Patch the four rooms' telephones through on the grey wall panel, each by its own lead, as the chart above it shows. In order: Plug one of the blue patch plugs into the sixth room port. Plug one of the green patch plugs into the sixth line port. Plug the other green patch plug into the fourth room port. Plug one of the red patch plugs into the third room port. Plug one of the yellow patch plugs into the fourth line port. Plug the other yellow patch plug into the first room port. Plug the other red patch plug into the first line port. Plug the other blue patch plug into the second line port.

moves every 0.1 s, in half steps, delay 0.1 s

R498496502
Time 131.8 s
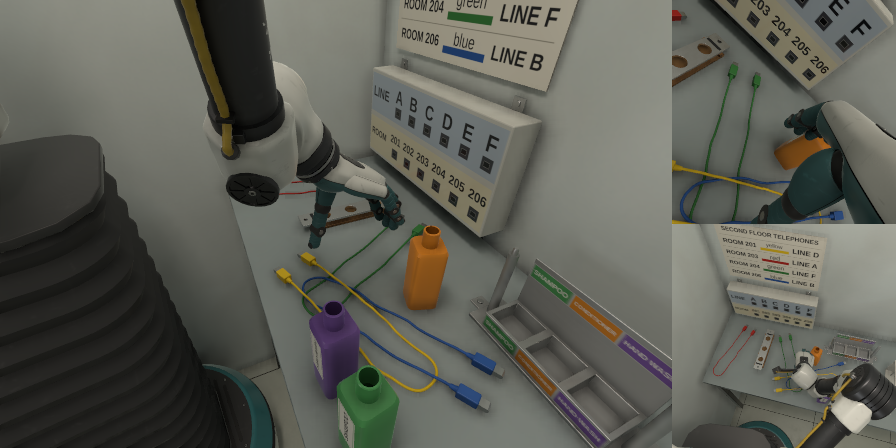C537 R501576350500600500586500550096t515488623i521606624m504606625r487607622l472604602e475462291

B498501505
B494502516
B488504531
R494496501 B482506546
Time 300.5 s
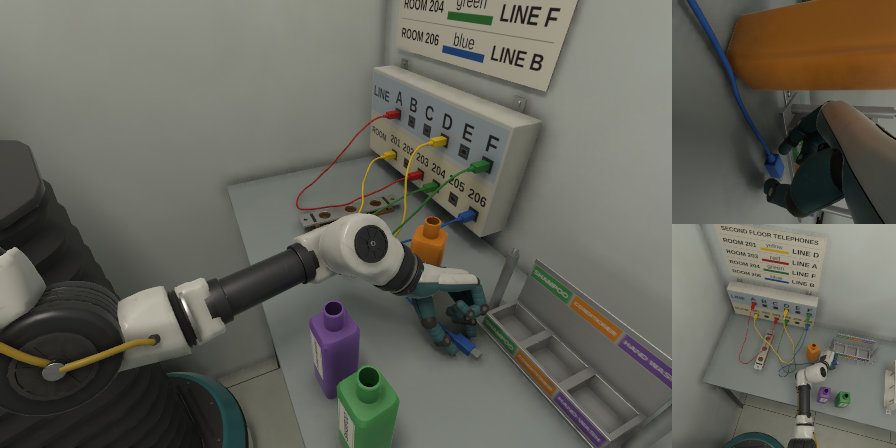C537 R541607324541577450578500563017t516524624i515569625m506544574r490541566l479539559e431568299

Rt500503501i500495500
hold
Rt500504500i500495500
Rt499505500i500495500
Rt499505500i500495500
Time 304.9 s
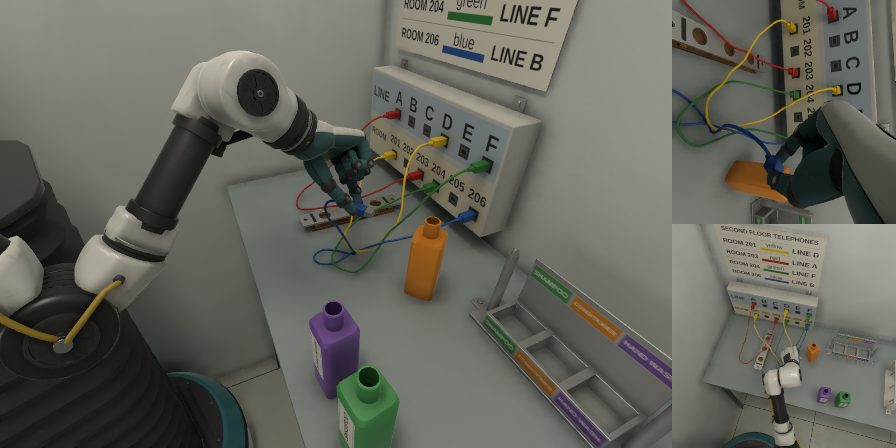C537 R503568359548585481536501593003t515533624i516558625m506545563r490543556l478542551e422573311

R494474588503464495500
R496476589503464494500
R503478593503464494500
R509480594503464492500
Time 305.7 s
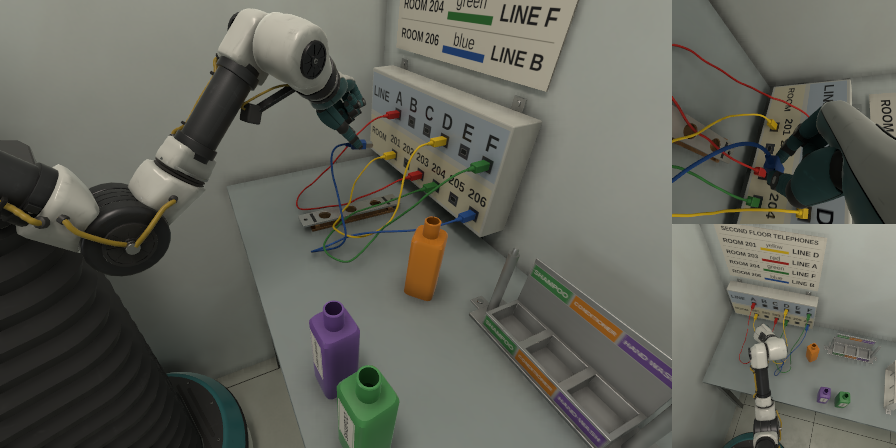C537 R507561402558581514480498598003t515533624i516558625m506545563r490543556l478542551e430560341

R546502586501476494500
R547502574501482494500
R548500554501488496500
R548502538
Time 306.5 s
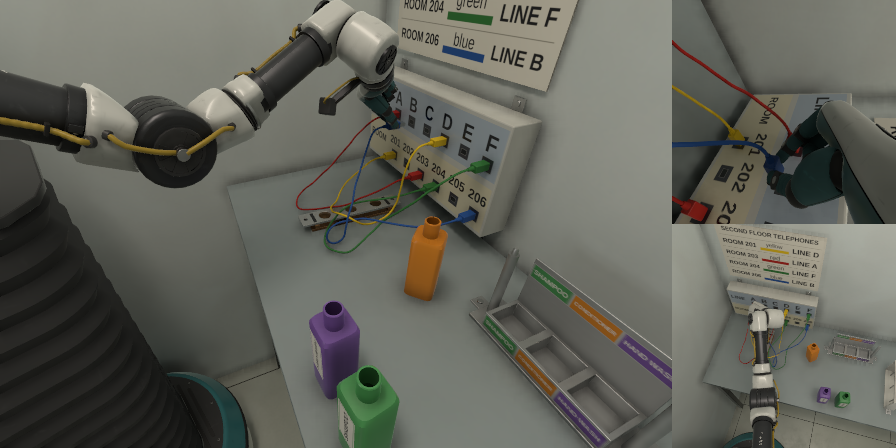C537 R526562425558578524462499593003t516533624i516558625m506545563r490543556l478542551e444539352

hold
hold
hold
Rt505535483
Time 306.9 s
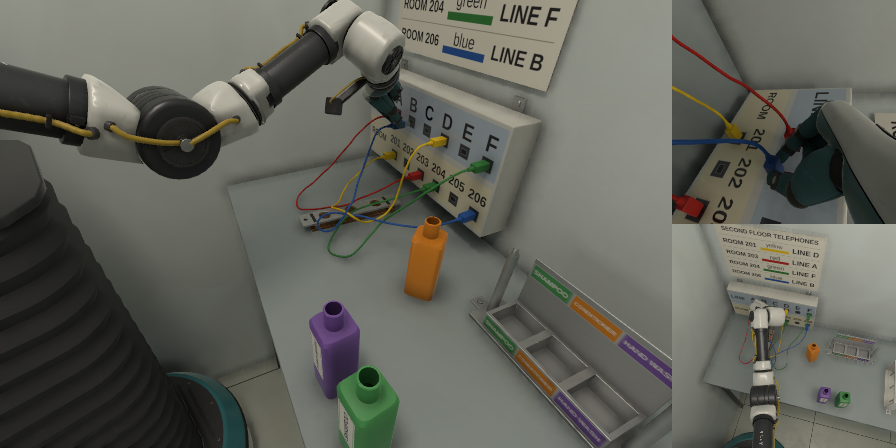C537 R527563425558578524463499593003t516533624i516558625m506545563r490543556l478542551e445538352

hold
hold
hold
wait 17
R500496502498496500500
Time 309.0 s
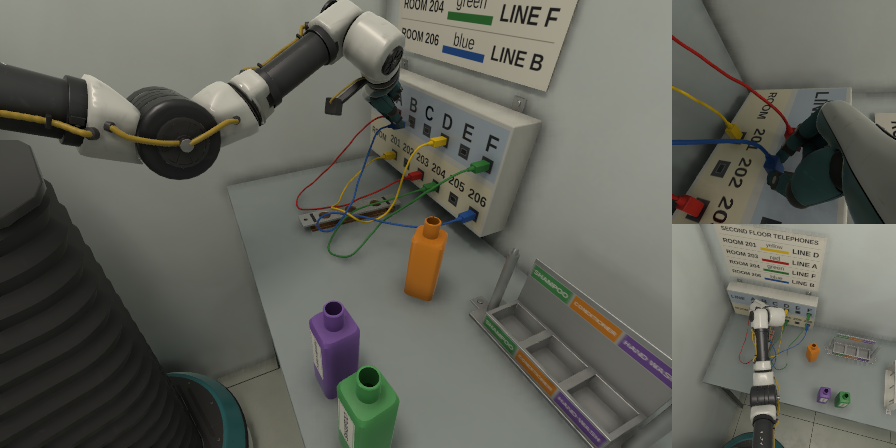C537 R527563425558578524463499593003t515533624i516558625m506545563r490543556l478542551e445538352

R504494501498492502500
R506492501
R504496501
R503496504
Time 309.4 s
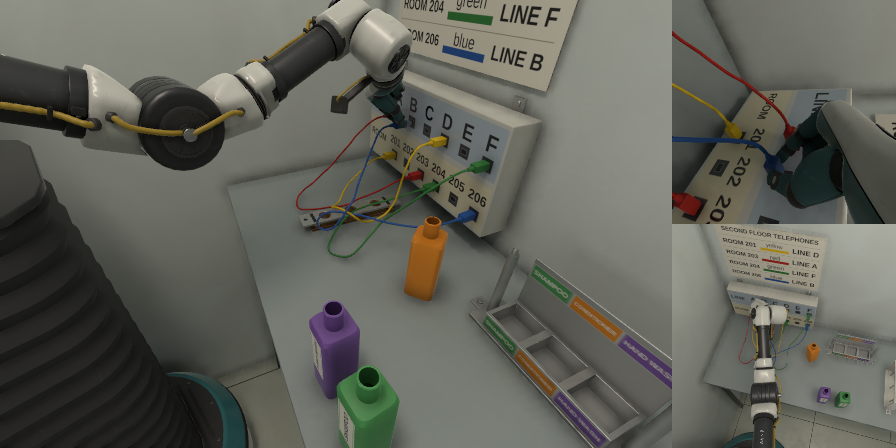C537 R529562426557578526460499591003t515533624i516558625m506545563r490543556l478542551e447535352

R503496504
R505494503
R504496501
R505496503
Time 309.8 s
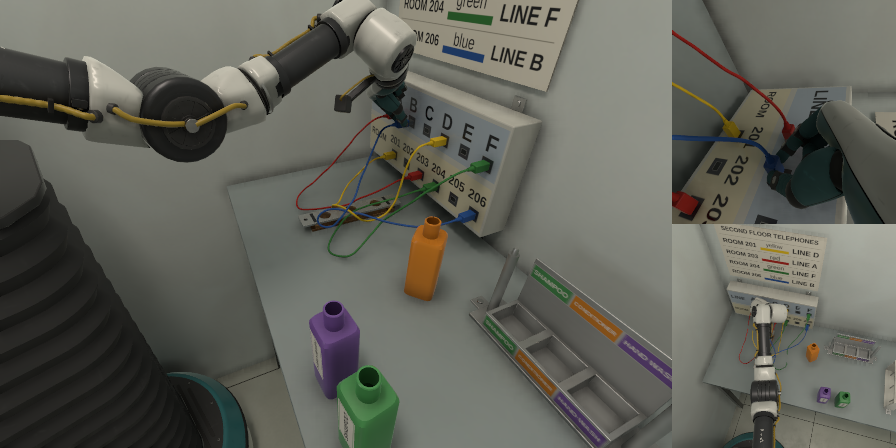C537 R530562426556579526459499591003t516533624i516558625m506545563r490543556l478542551e448532353

R506498503
R508496503
R508498503
R508496503500500498500
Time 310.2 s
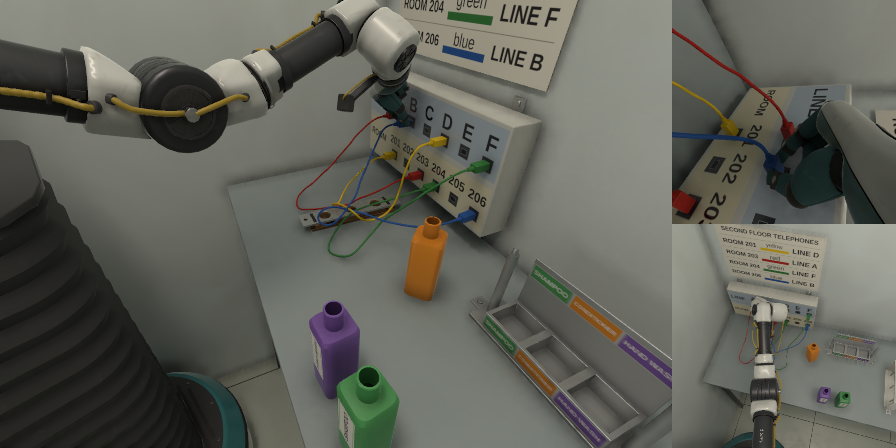C537 R531562427556579526459499591003t516534624i516558625m506545563r490543556l478542551e449530353

R498496498t503535484
hold
R498498498500500500500
hold
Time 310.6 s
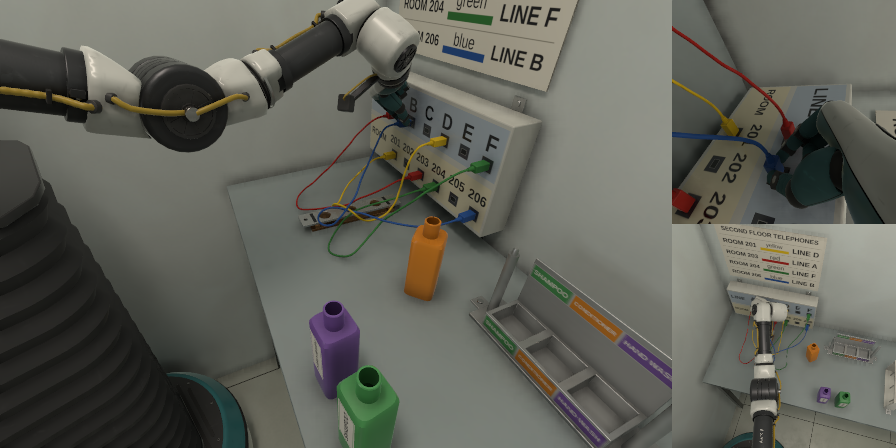C537 R531562427557578526459500591003t516534624i516558625m506545563r490543556l478542551e449530353

hold
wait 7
R502496500
R508496501
R512496502
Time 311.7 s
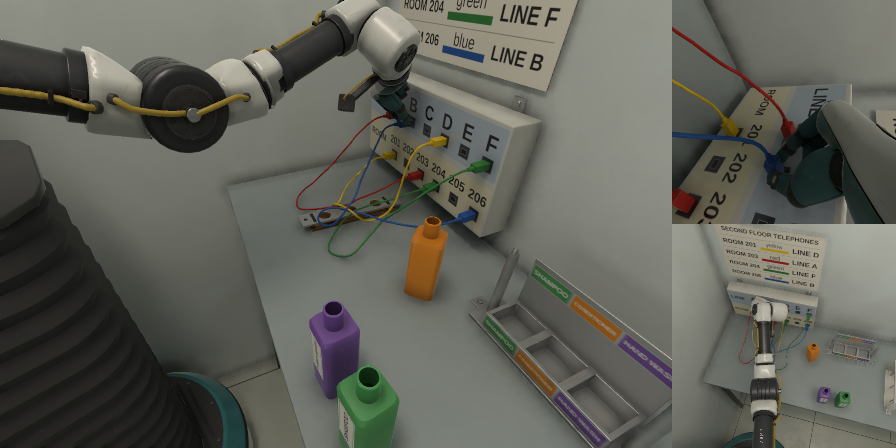C537 R531562427556579526459499591003t516534624i516558625m506545563r490543556l478542551e449530353

R514498502
R514498500
R516498500
R518498501t502534483
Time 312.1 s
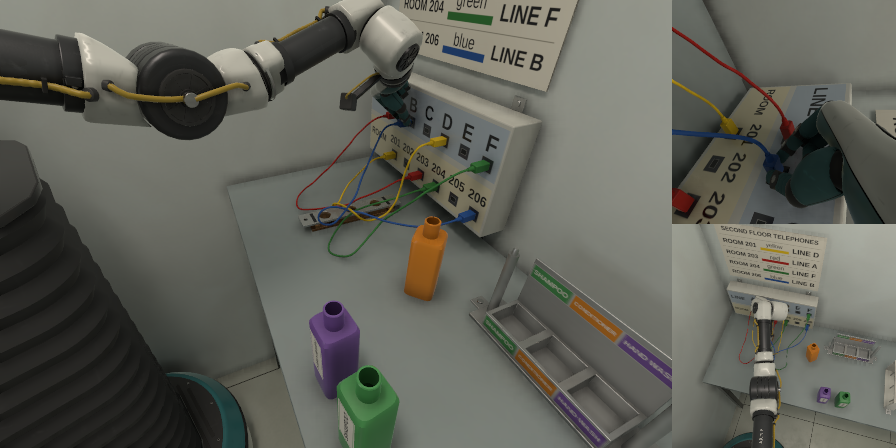C537 R532562427556579526459499591003t517534624i516558625m506545563r490543556l478542551e450526354

R518498501
R517498504
R514498502
R515496504
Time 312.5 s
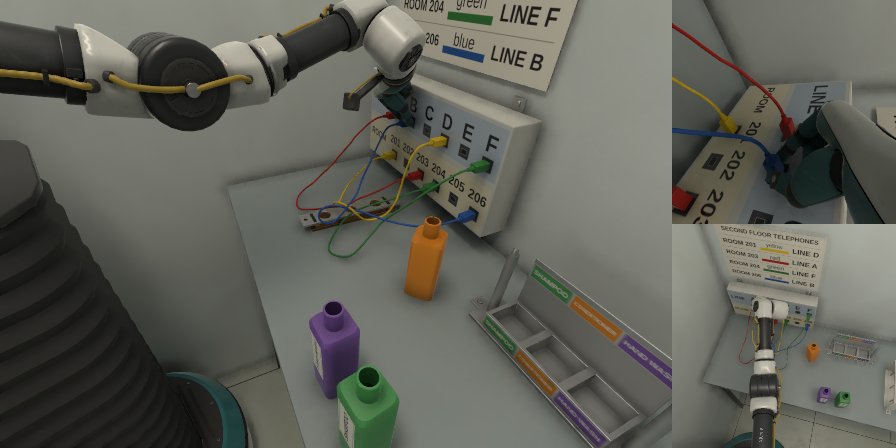C537 R533562427555579526459499591003t517534624i516558625m506545563r490543556l478542551e451524354

R517498506
hold
R515498506
R517498506
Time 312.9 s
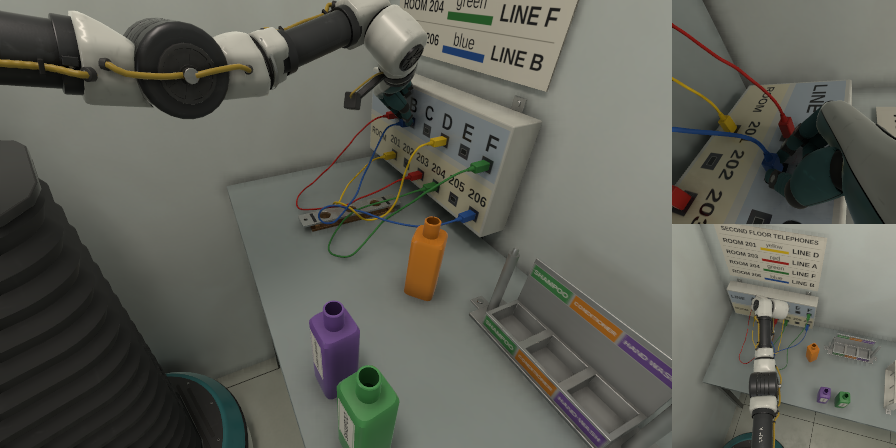C537 R533562428555579526459499591003t518534624i516558625m506545563r490543556l478542551e452521355

R517498506
hold
hold
R502500502500500498500
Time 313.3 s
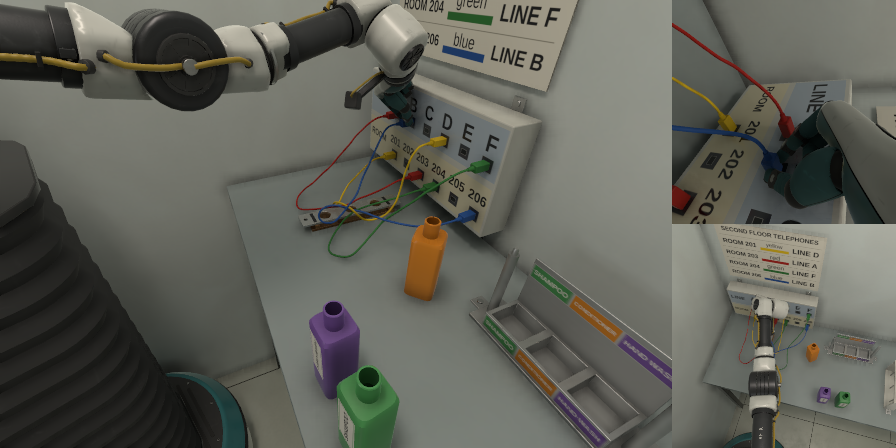C537 R533562428555579526459500591003t519534624i516558625m506545563r490543556l478542551e452519355

R498500500502502498500
R494500499
R492498497t502534484
R492498497
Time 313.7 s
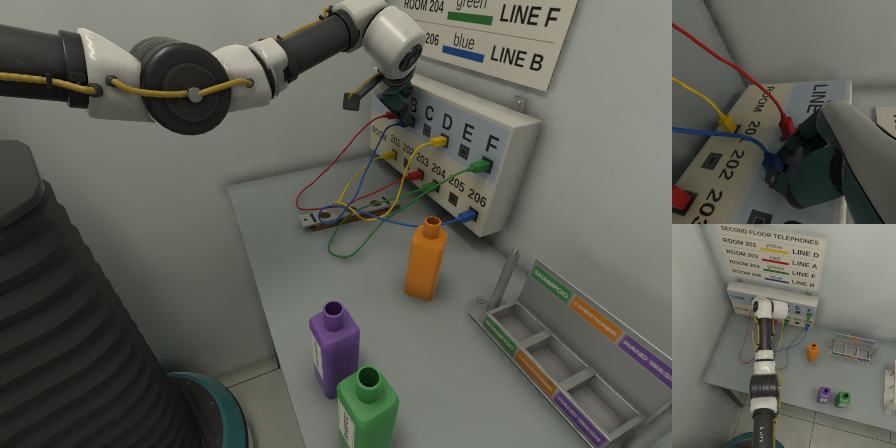C537 R533562427556579526459499591003t517534624i516558625m506545563r490543556l478542551e450527354

hold
hold
Rt502526489i505474488
Rt501509497i502491497
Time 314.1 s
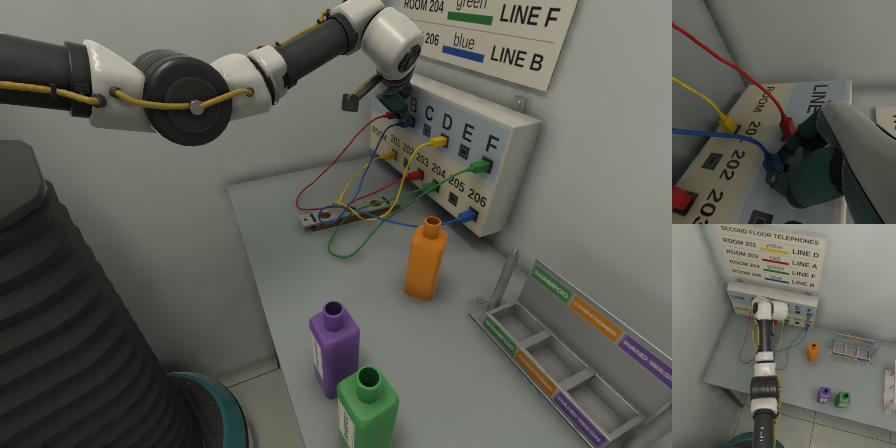C537 R533562427557578526459499591003t517534624i516558625m506545563r490543556l478542551e450528353

Rt500499500i500501500
Rt500497500i499503500
Rt500495500i499504500
Rt499491500i499510499m500499505r500498504l500498504
Rm500499504r500499504l500499503
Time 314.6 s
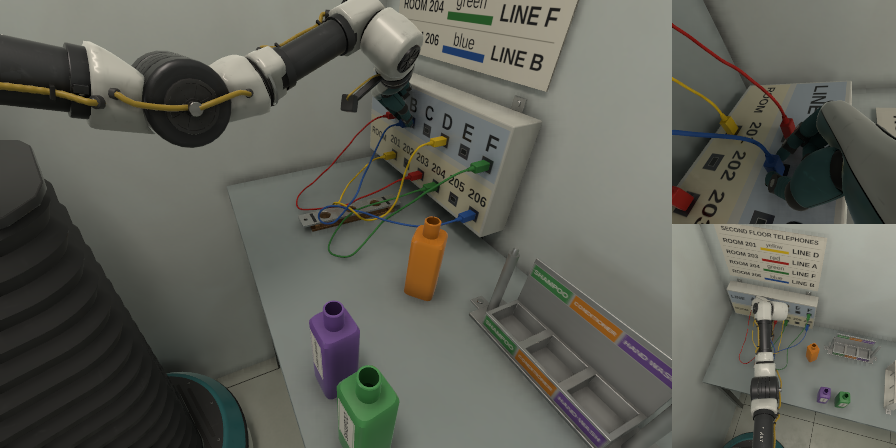C537 R532562427556579526459499591009t517530624i515562626m506545563r490543556l478542551e449529353

Rt499496500i500506500m500499508r500498507l501498506
Rt499500500i500501500m500500504l501500503
Rm500501504r500500504l500500503
R494494499m500500502r500500502l500500502
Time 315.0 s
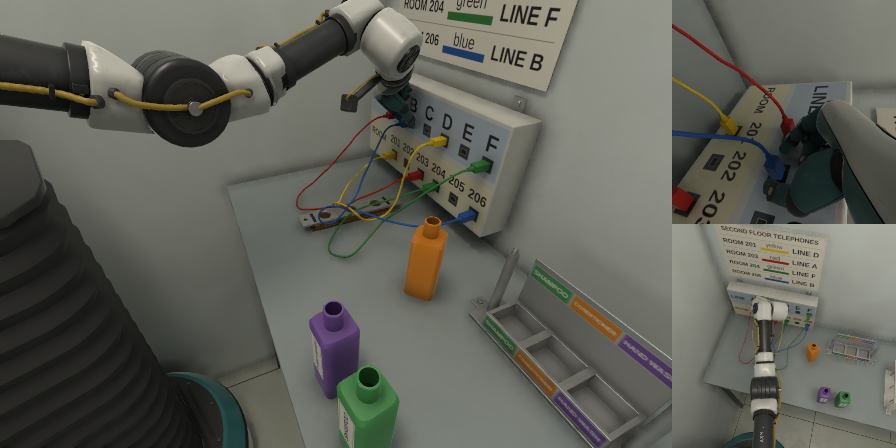C537 R532562427556579526459499591018t516524624i515570625m506544570r490540563l478540557e449528353

R485482496m500500502r500500502
R472468490m500500502r500500502
R460454473500500502500m500500502r500500502l501500501
R452448456501504506500t500494500i500505500m500500502
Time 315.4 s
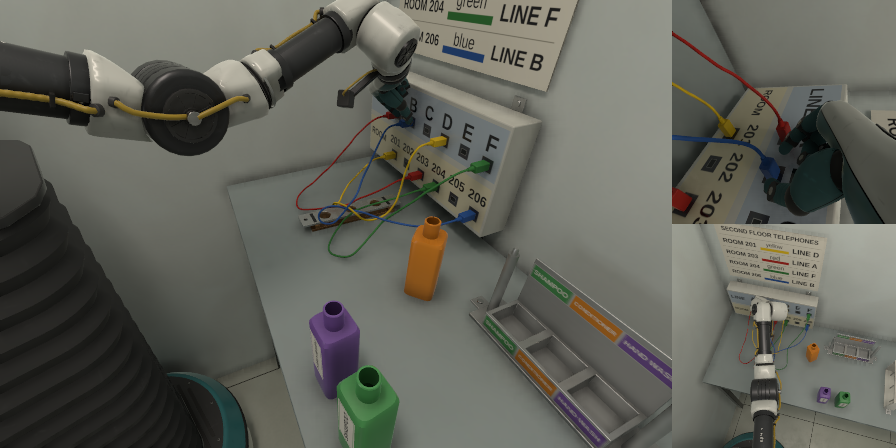C537 R530559426556578526459499591017t515525624i515570625m506544572r490541565l478540558e448532353

R462458433503512508500t500491500i500508500
R476478413501518508500m500500501l500499501
R488492399501520510500
R494498396503522510500i500501500
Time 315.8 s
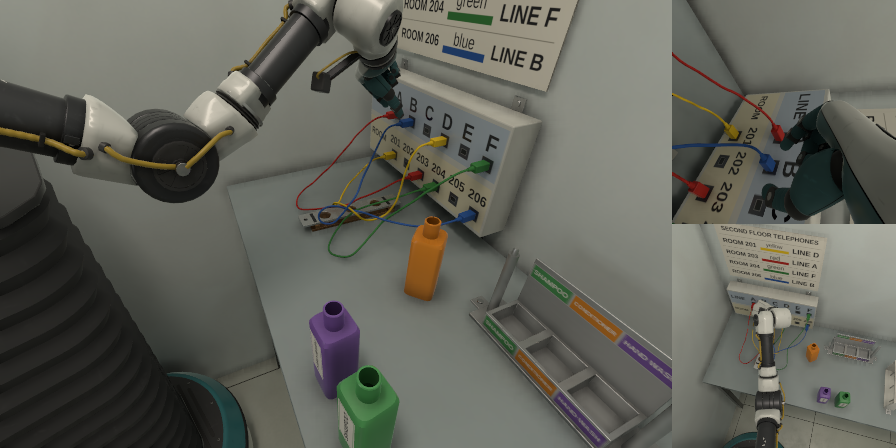C537 R522552410555581522468496595029t515517624i515577625m506544574r490541566l479539559e445548341

R498502395503524508500
R496502396501524508500
R496500398501522506500
R496502400499520506500
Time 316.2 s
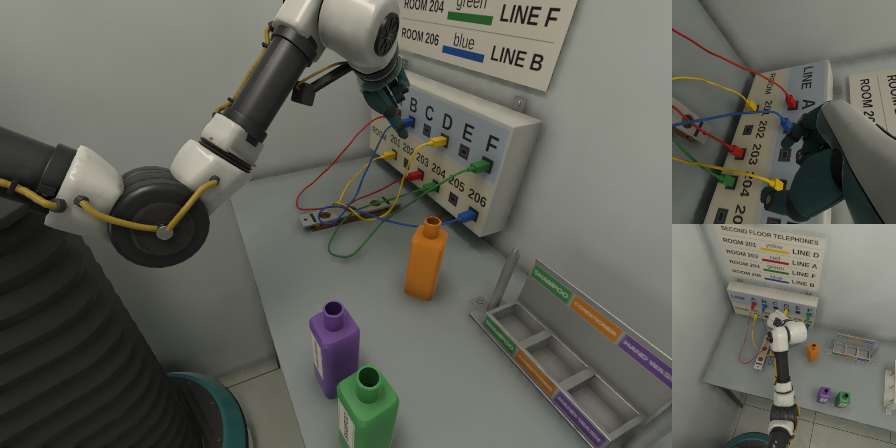C537 R522553388553584515484493598030t515516624i515577625m506544574r490541566l478539560e445556322

R498504399497518505500
R500504401494516501500
R505508402490514499500
R508514412488512500500
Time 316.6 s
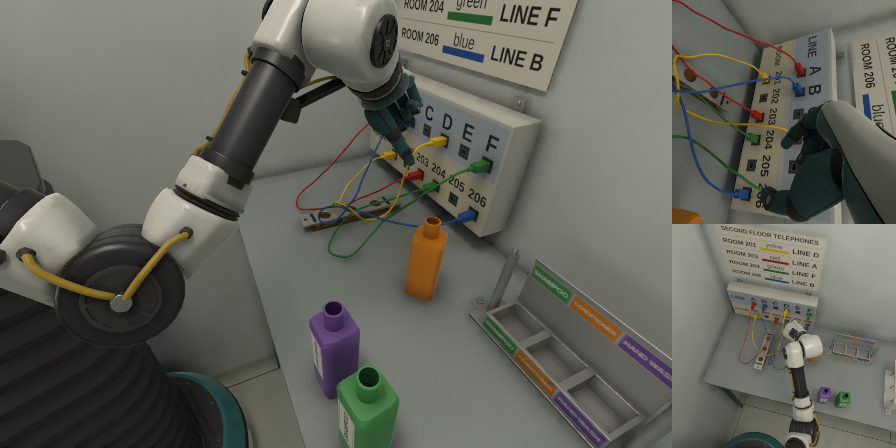C537 R522554366553585505497495600030t515516624i515577625m506544574r490541566l478539560e447557299

R515526431492510499500
R519538451494506499500
R520540471498504500500
R516532486
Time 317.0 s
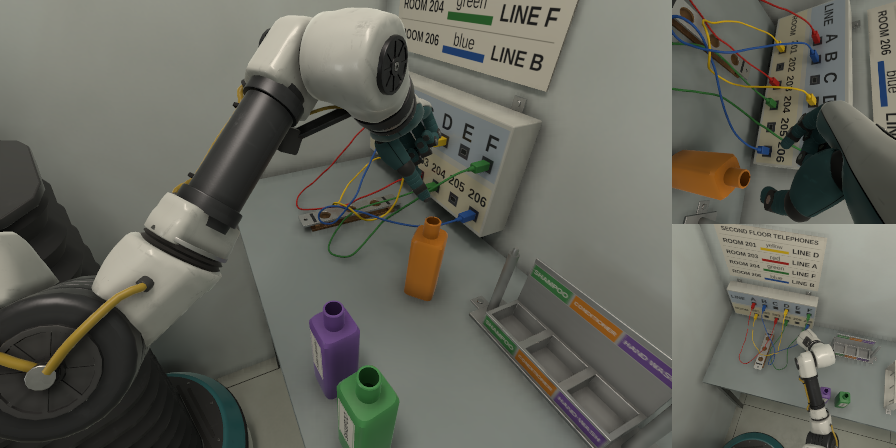C537 R526561352553585498503501600030t515516624i515577625m506544574r490541566l478539560e446555287

R507518495
R502504498
hold
hold
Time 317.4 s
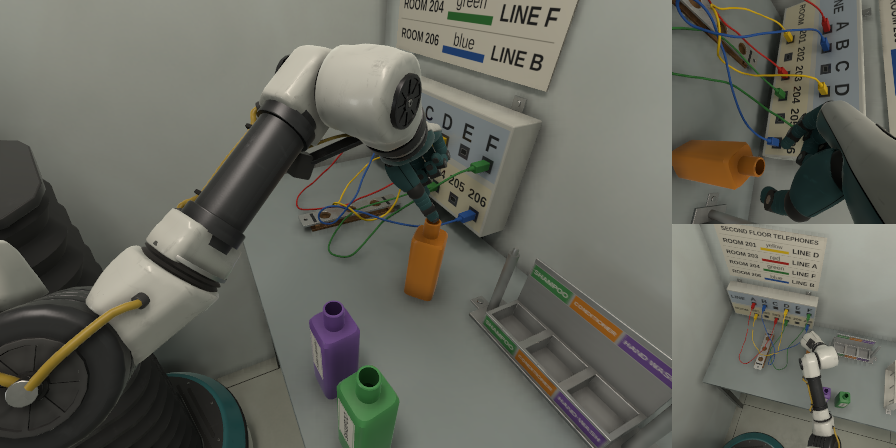C537 R528565351553585497504500600030t515516624i515577625m506544574r490541566l478539560e446555286

hold
hold
R496496503
hold
R496496503
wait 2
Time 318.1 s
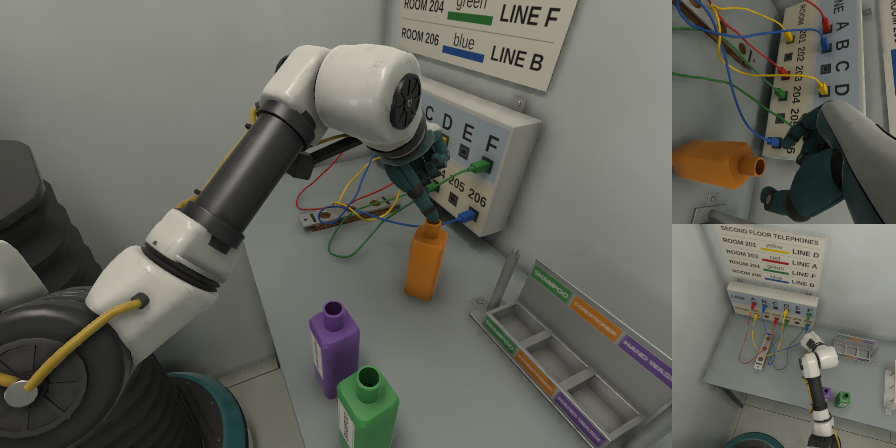C537 R528565351553585497504500600030t515516624i515577625m506544574r490541566l478539560e446555286

R504512501
R510528503
R510536503
R510534501
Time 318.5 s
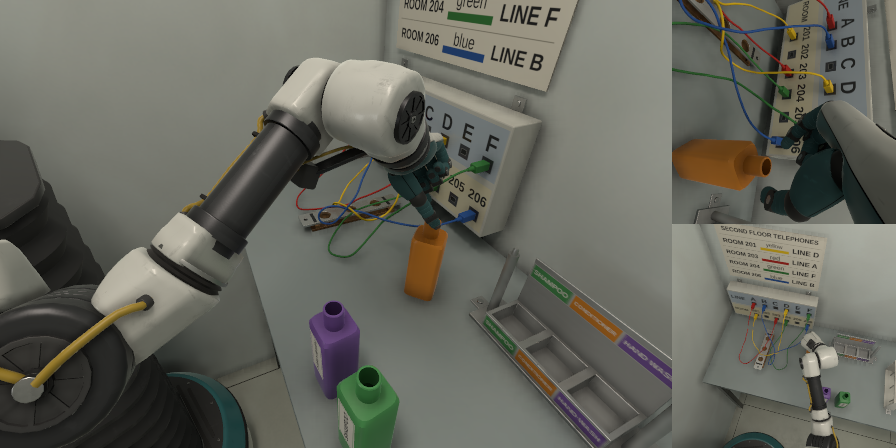C537 R530569351553585498504500600030t515516624i515577625m506544574r490541566l478539560e445556288

R506528501
R502522502502500500500
R500512500
hold
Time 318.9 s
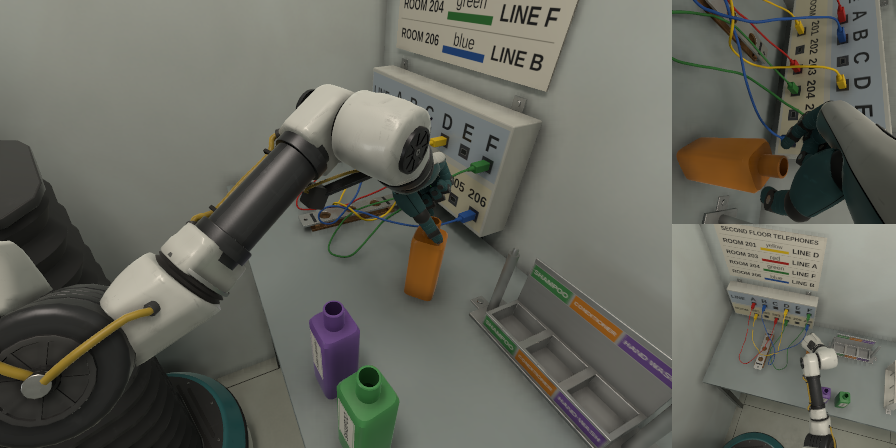C537 R532575352553585498504500600030t515516624i515577625m506544574r490541566l478539560e444558289

hold
R496496501t500505500i500495500
hold
Rt500505500i500495500
Rt500504500i500495500
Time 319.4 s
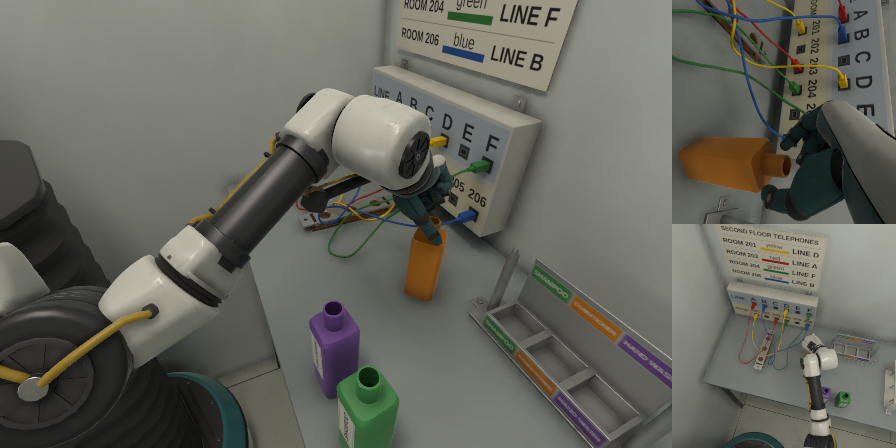C537 R532576352553585498504500600024t515520624i515573625m506544574r490541566l478539560e443558289

Rt500504500
Ri500495500
Rt500504500i500495500
Rt499504500
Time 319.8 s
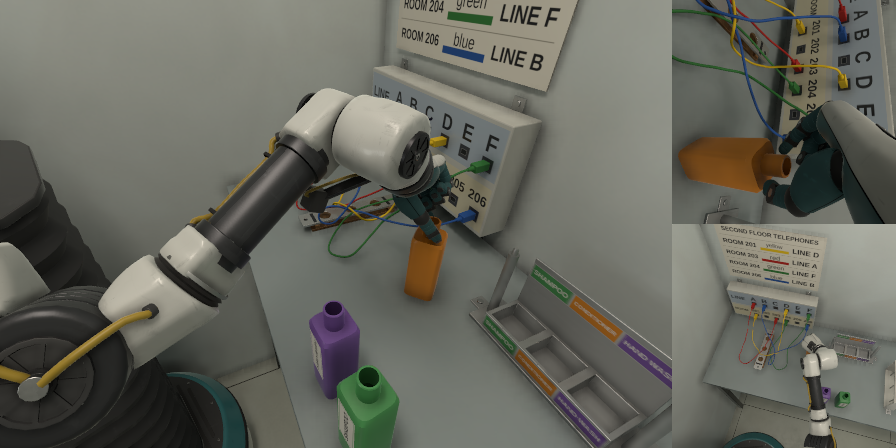C537 R532576352553585498504500600018t516524624i515569625m507544574r490541566l478539560e443558289

Ri500495500
Rt499504500i500495500
Rt500504500i500495500
Rt500501500i500499500
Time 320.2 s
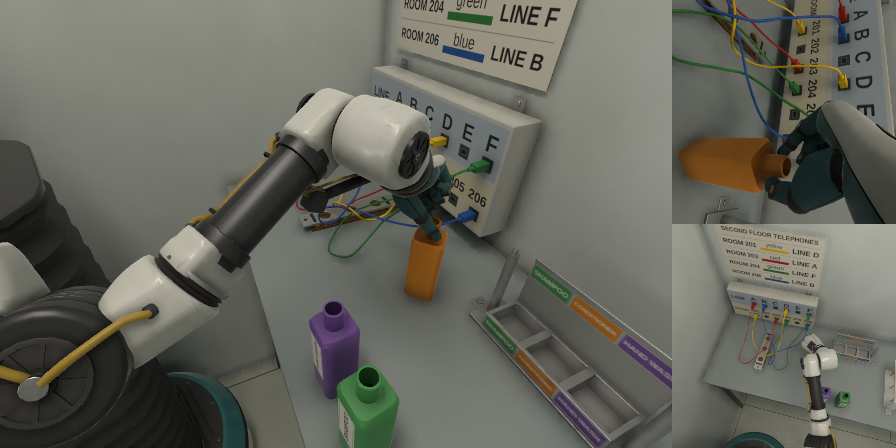C537 R532576352553585498504500600012t515527624i515564626m507544574r490541566l478539560e443558289

Rt501504499i501495499r500500499l501500499
Rt501509498i502490497m500500497r500500497l501501498
Rt501513496i502487495l501500497
Ri502488496m500500497r500500497l501500497
Rt501514496i502487496m500500497r500500497l501500497
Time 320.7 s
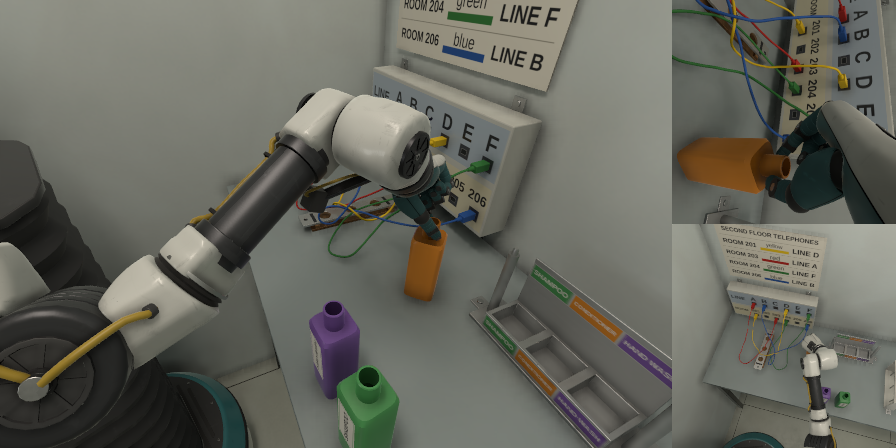C537 R532576352553585498504500600009t515528624i516562625m507544571r490540564l479539557e443558289

Rm500500497
Rt501513497m500500497r500500497l500500498
Rm500500497l500500498
R498494500
R498492500m500500497r500501497l500501498
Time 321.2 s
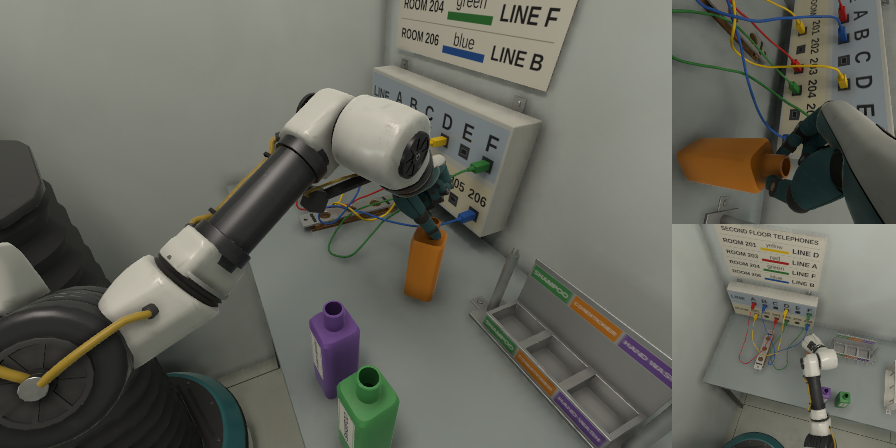C537 R532576352553585498504500600009t515529624i516562625m507544567r490540560l479539554e443558289

R498488498500496500500
R495488497500490500500m500500497l500501498
R495490493500482500500
R492494489500474500500m500501498r500501499l500501499
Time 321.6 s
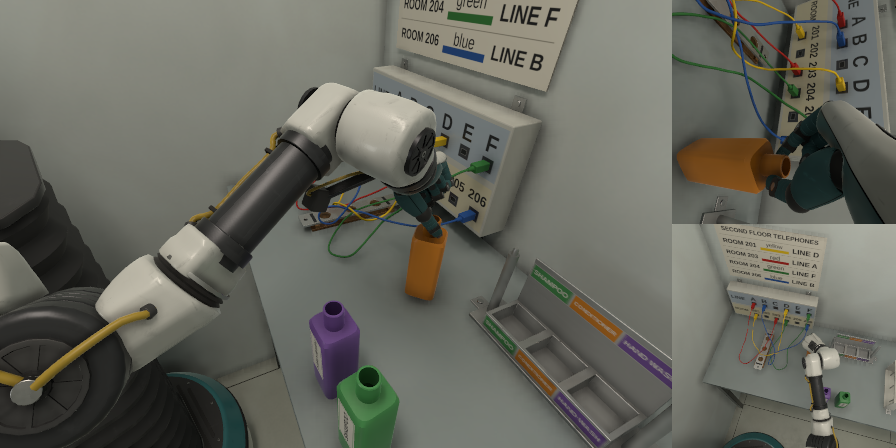C537 R531574351553585502497500600009t515529624i516562625m507544564r490541557l478540552e445556286

R494496485500470500500
R494496483500466500500
R494496483500466500500r500501499l500501500
R494496485500466500500
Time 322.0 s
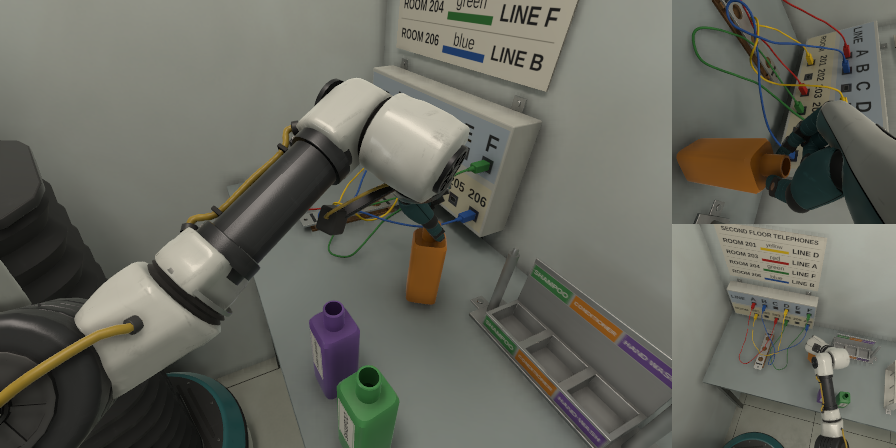C537 R530574348551585514474500597010t515529624i516562625m507545563r490542557l478541551e448550279

R494498487500470500500
R494498489500476500500
R495500493500484500500
R496502499
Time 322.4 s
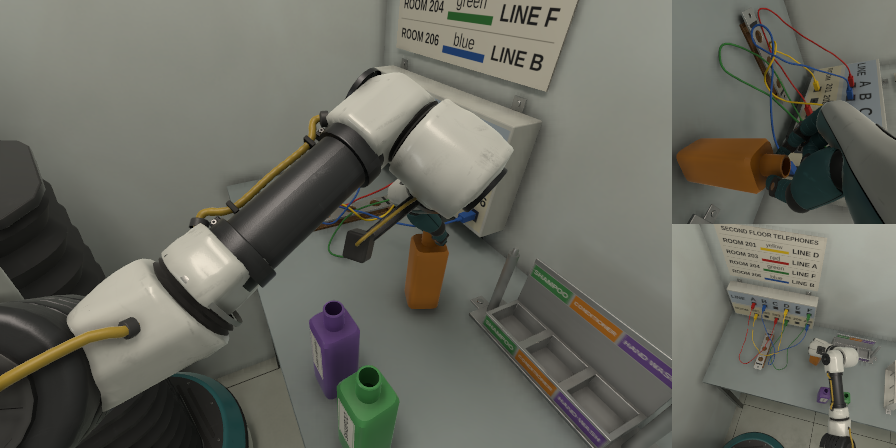C537 R530574346548585522458500591010t515529624i516562625m507545563r490543556l478542551e450547278

R498502500
R498500500
hold
R496498501
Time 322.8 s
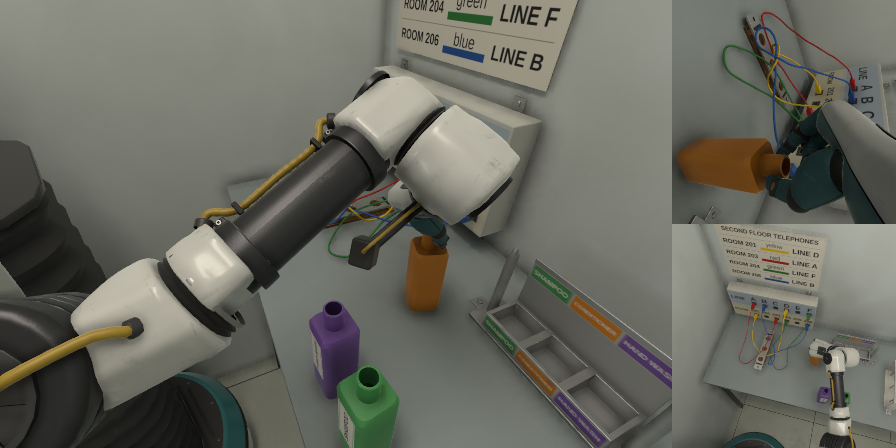C537 R530575346548585523457500590010t515529624i516562625m507545563r490543556l478542551e450546278

hold
hold
Rt502510497i501490497
Rt500503499i500497499
Rt500499500i500501500
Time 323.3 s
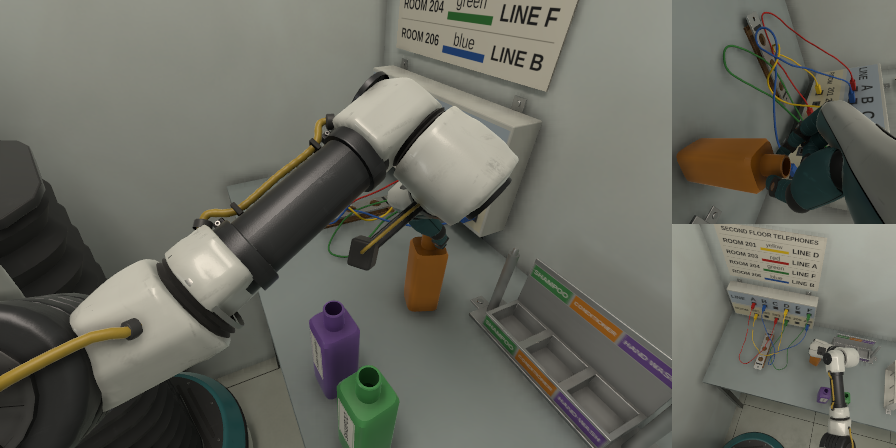C537 R530576346548585523457500590010t515529624i516562625m507545563r490543556l478542551e450546278

Rt500497500i500503500
Rt500495500i500505500
Rt500486500i500515500m500499505r500500503l501498502
Rt500489500i500513500m500499506r500499504l500499503
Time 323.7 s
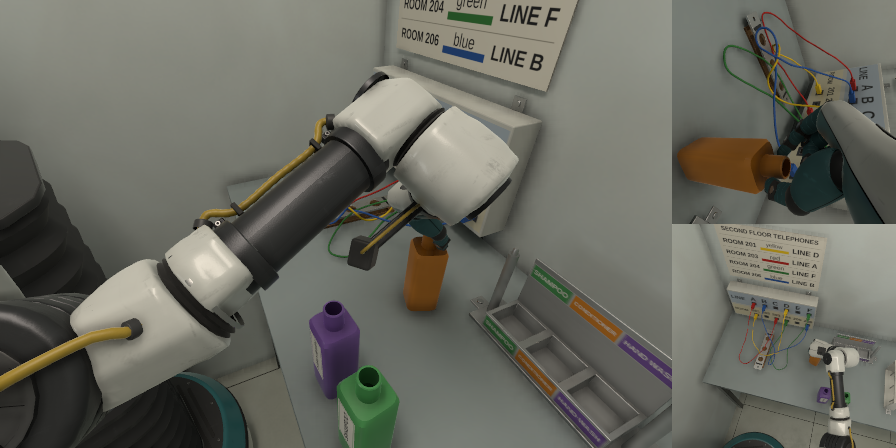C537 R530576346548585523457500590019t515522624i516569625m507545563r490543557l478542551e450547278

Rt500494500m500500506r500498507l501498506
Rm499500506r500499504l500499503
Rm499500505r499501504l501498503
R498494500i499500500m500499504r500500502l501499503
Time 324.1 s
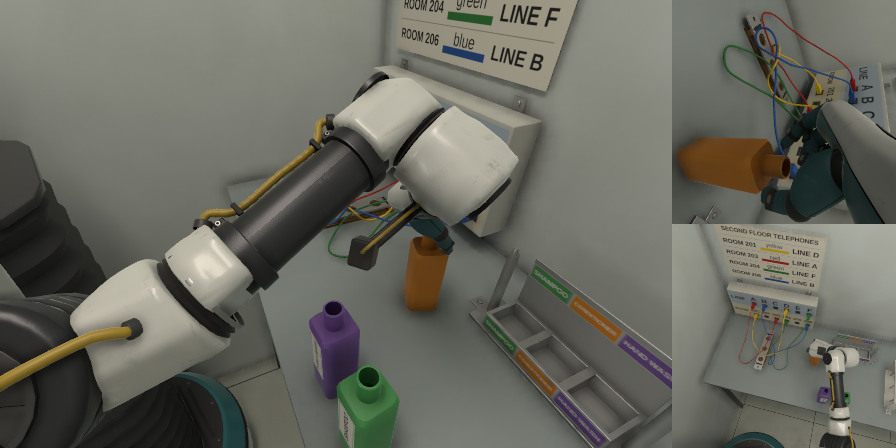C537 R530576346548585523457500590030t515516624i516578625m506544571r490541562l478540556e450547278

R496480501r500500502
R494464501m500500501l500500502
R492450499m500500501r500499501
R490442497r500499501
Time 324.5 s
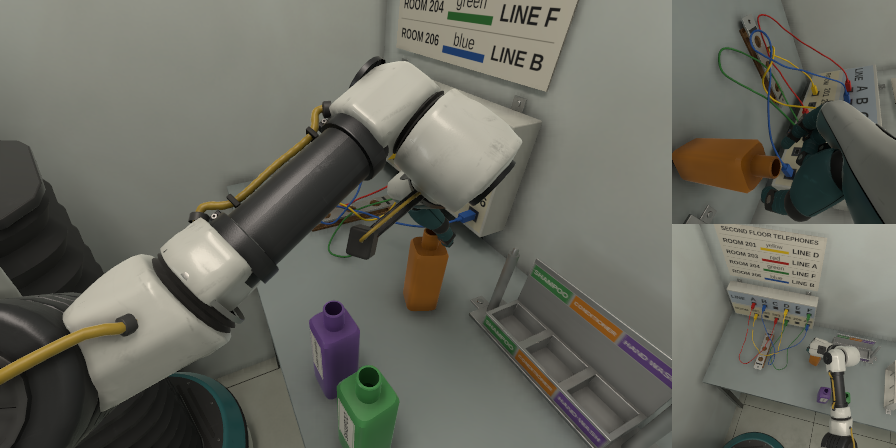C537 R529570345548585523457500590029t515516624i515578625m506544574r490541565l479539559e451544276

R484432498
R476428499r500500501
R472428500
R472434500
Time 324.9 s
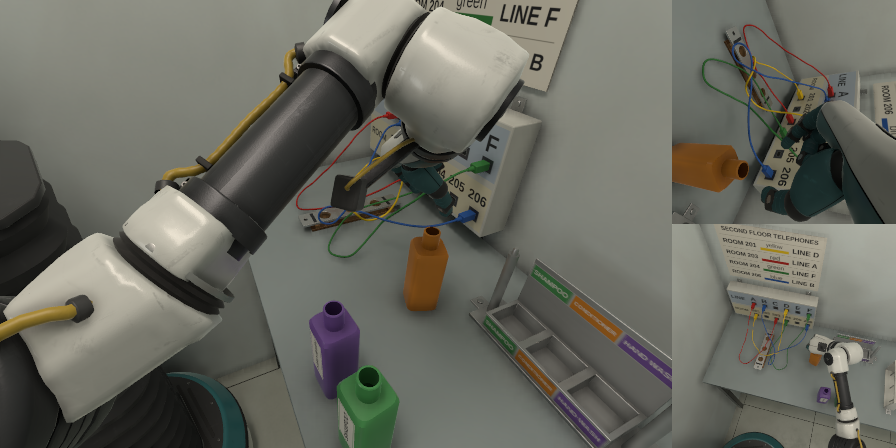C537 R525556345548585523457500590029t515516624i515578625m506543574r490540566l479539559e453538271

R476446501
R484462500
R490480501
hold
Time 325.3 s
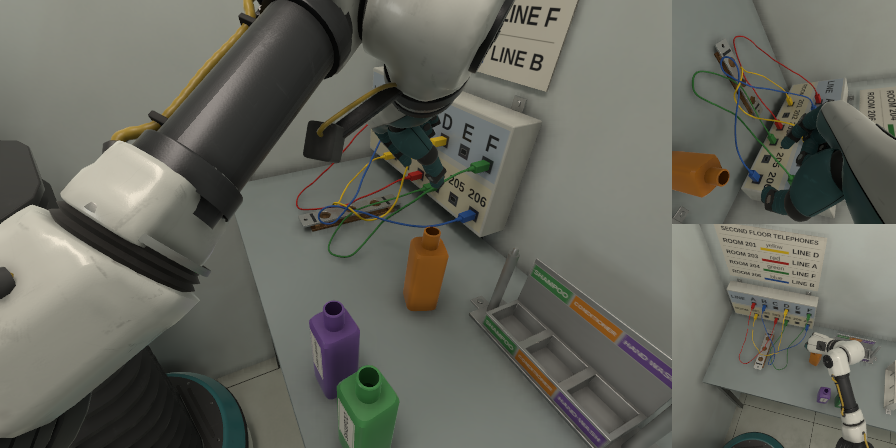C537 R522548345548585523457500590029t515516624i515578625m506543574r490540566l479539559e454534267

hold
hold
hold
hold
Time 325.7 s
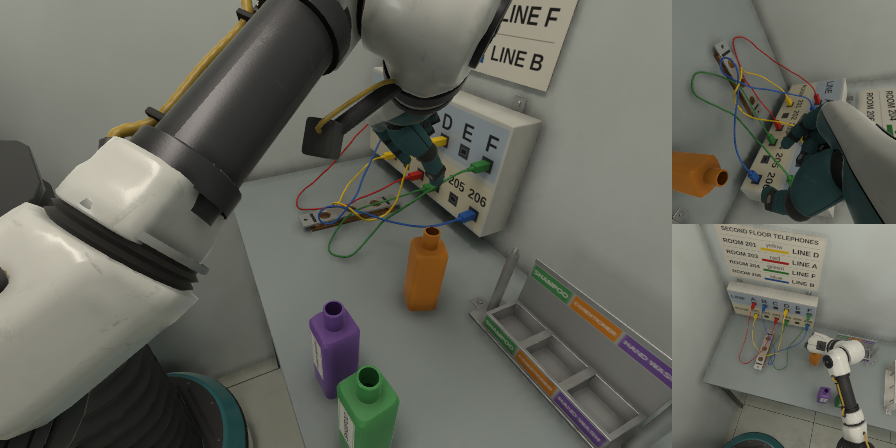C537 R522548345548585523457500590029t515516624i515578625m506543574r490540566l479539559e454533267

hold
hold
hold
